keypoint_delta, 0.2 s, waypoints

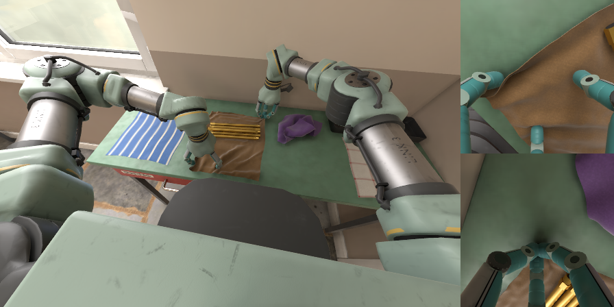R 157 486 538, 0 100 3, -15 3 -99, 0, tips 0 -5 148, 5 4 147, -9 4 148. L -89 487 309, 2 99 12, 16 -12 98, 93, tips 0 56 147, 45 -27 147, -48 -28 147. Base. Head 10 56. Camera 1245, 0 83 56, 100 0 0

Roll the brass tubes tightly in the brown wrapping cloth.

R500500500508499549493502452t500532475i465478463m538478463 L496500503500501496502500505i499501500m503502500 B500500500
